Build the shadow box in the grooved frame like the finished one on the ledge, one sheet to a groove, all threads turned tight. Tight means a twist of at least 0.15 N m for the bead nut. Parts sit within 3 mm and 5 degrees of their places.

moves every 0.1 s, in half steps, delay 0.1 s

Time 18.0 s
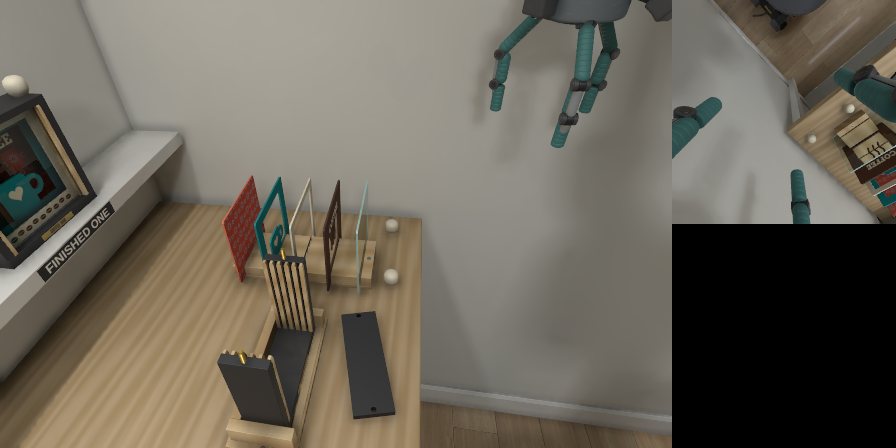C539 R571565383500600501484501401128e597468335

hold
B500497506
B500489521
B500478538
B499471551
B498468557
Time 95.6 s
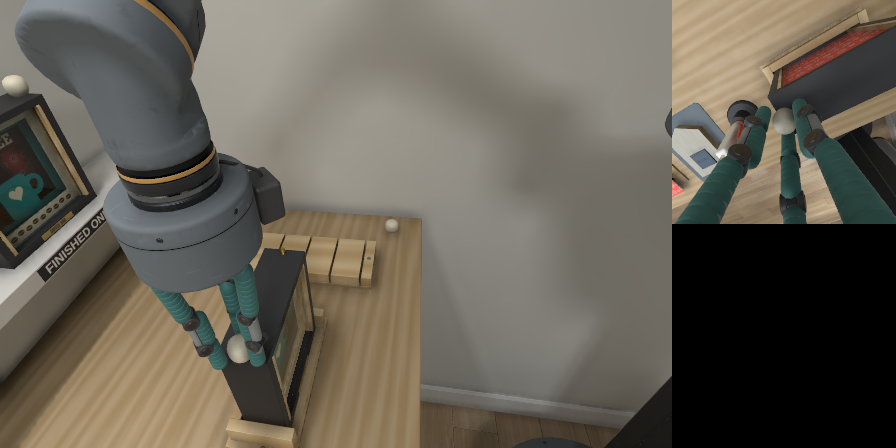C539 R471587307500600500489500599034e516475310

R500500500500438500500e503504511
R500500500498414499500
R501500503498402499500
R500500500499398502500
R501500498500398500500
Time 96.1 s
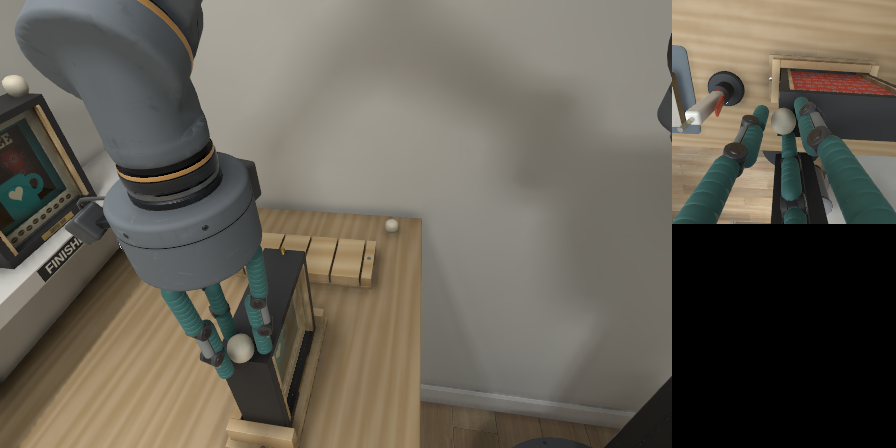C539 R470587308500600500426500567034e516476312

R500500500500398500500
R499500502498398499500
R500500500498398499500
R500500500499396502500
R500500500499396502500
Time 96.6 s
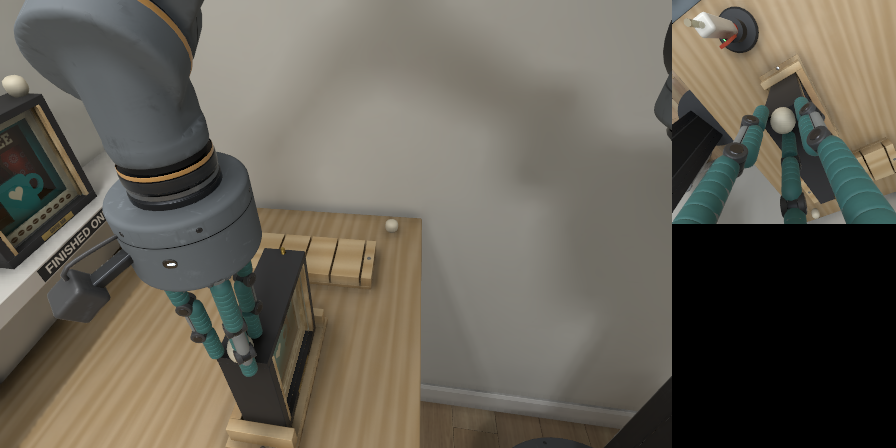C539 R470587307500600500403500475034e517477313

R500500500500398500500
R500500500498398499500
R500500500498398499500
R500500500500396500500
R500500500500396500500
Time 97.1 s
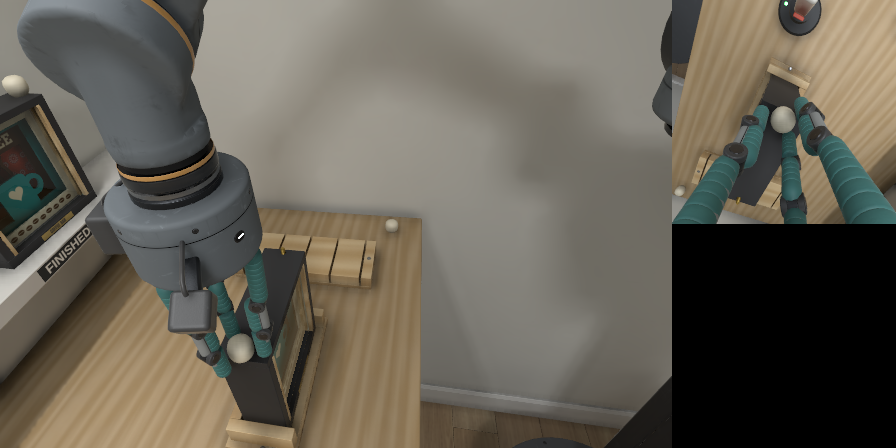C539 R471587307500600500467500406034e517478314

R500500500500398500500
R500500500500398500500
R500500500498398499500
R500500500498398499500
R500502500500398500500
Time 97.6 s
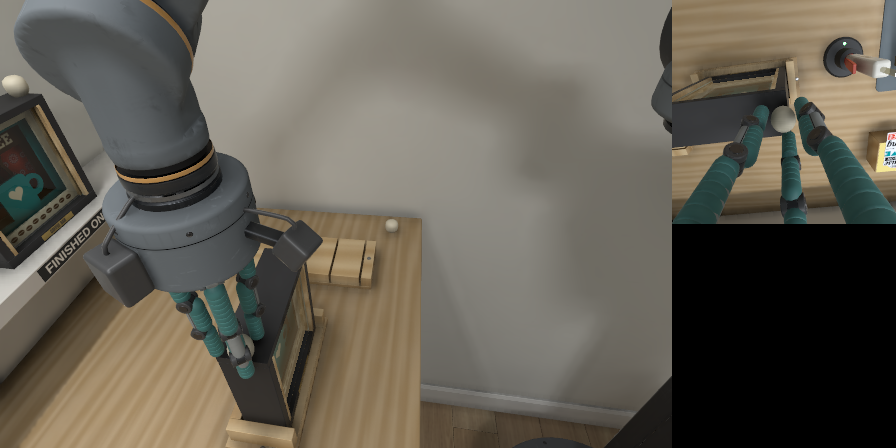C539 R471587307500600500560500420034e517478314

R500500500500398500500
R500500500500398500500
R500500500498398499500e505508508
R500500500498396499500
R499500502499410502481
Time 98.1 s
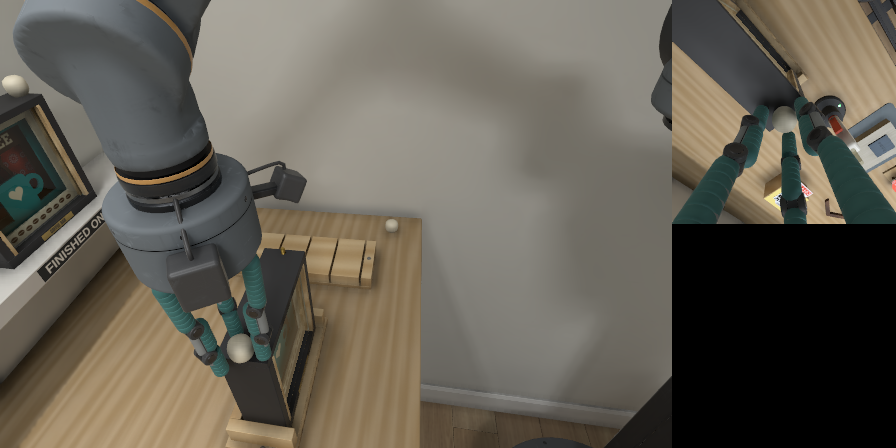C539 R471587307501600500600499506034e518480315

R500500500499434502500
R501500498500462500500
R500500500500490500500
R498500499500520500500
R498500499500546500500
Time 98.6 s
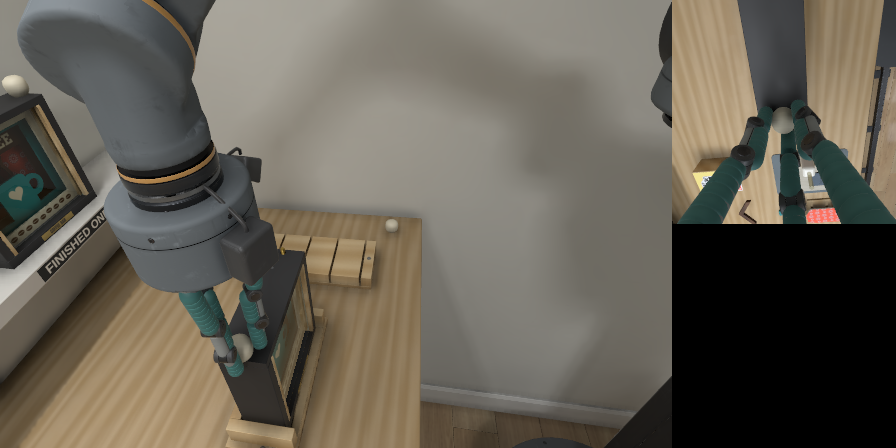C539 R471587307500600500590500544025e518480316

R500500500500570500500
R500500500500590500500
R500500500501600498500
R500500500501606498500
R500500500500606500500
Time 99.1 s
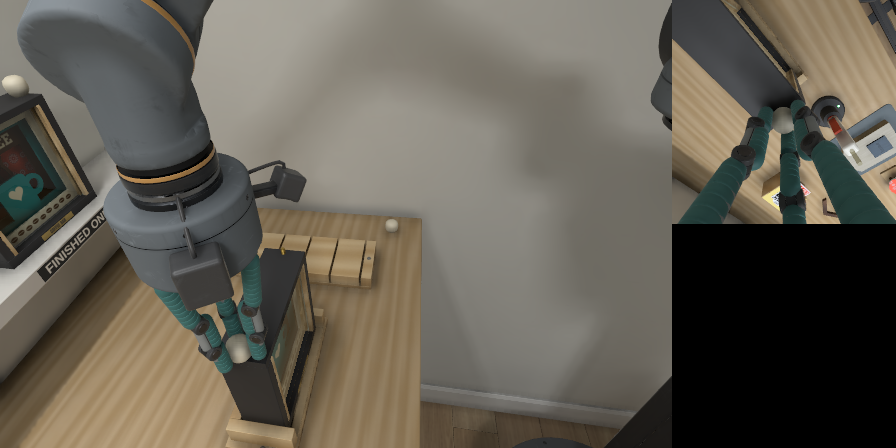C539 R470587307500600500595500468024e518479315

R500500500500606500500
R500500500501606498500
R500500500501606498500e499504502
R502500501500606500500
R502500501500606500500
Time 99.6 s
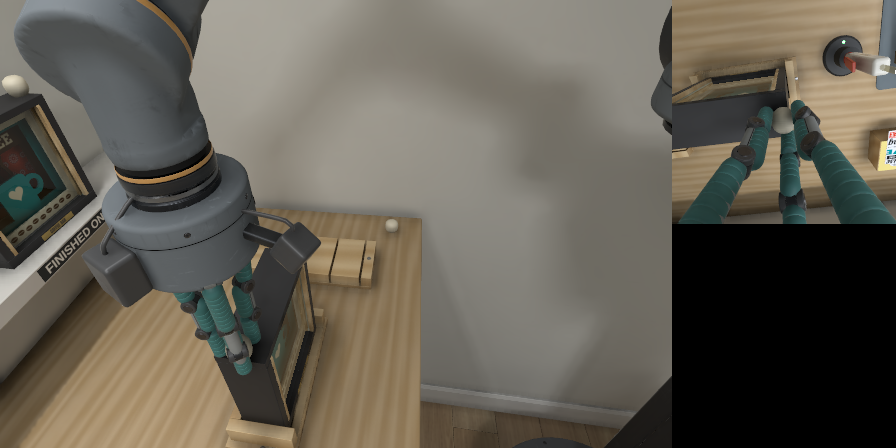C539 R470587307500600500523500403024e518478315

R500500500501606498500
R500500500501606498500
R500500500500606500500
R502500501500606500500
R500500500500606500500
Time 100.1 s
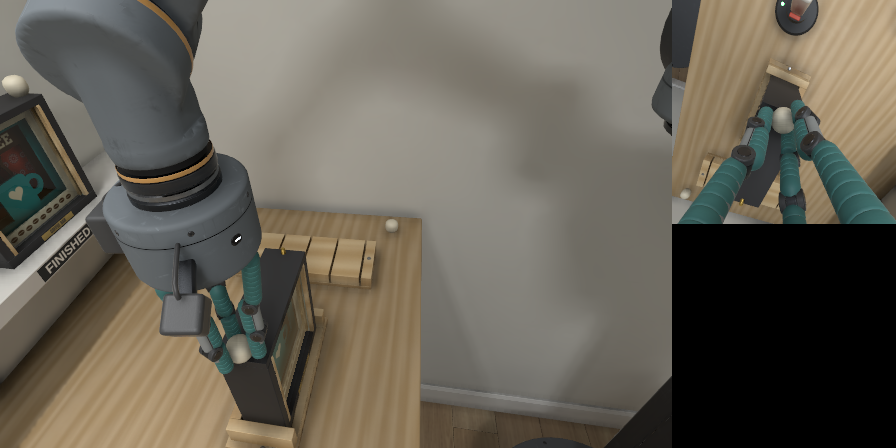C539 R471587307500600500430500429024e517477314

R500500500501606498500
R500500500501606498500
R500500500501606498500
R500500500501606498500
R501500498501608498500
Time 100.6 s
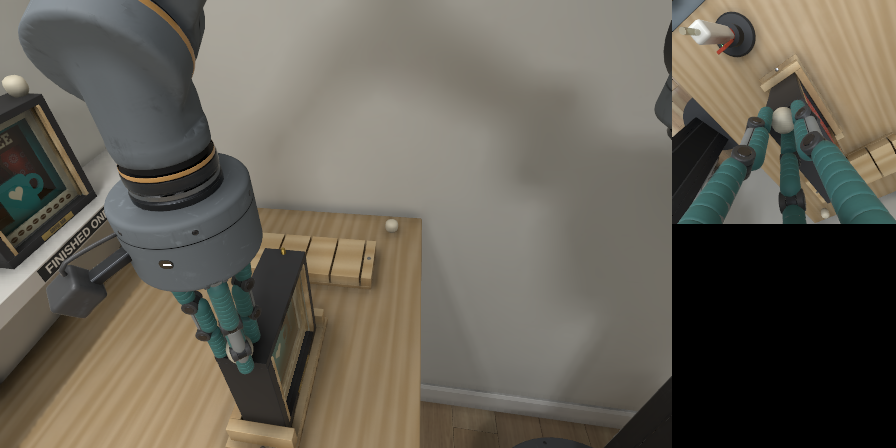C539 R470588308500600500402500521024e516476312

R501500498502608501500
R501500498502610501500
R500500500500584500500
R500500500500544500500
hold
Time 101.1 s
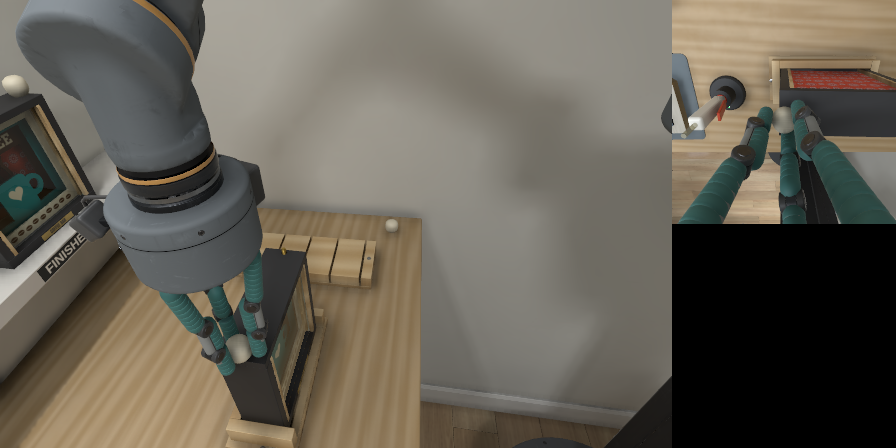C539 R470588307500600500452500588024e516475310

R502500501
hold
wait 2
R501502503
hold
hold
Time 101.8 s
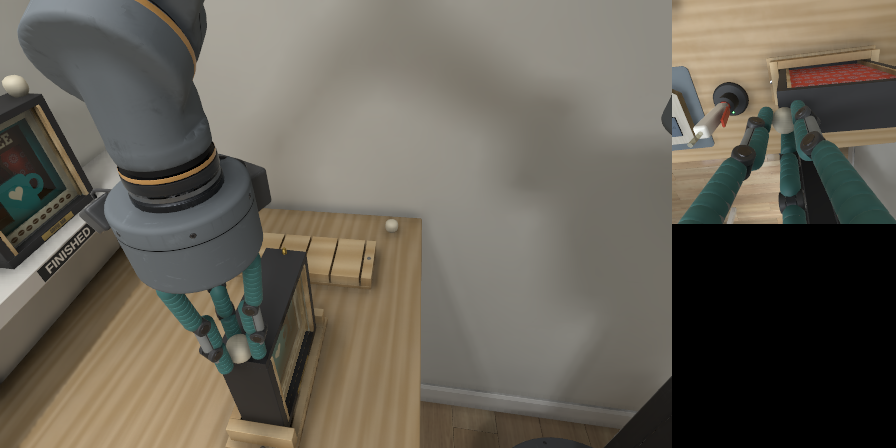C539 R470588307499600500455499589024e516475310

R501502503501522498500
R501502503501542498500e500504504
R502502501500544500500
R502502501500536500500
R502502501500522500500
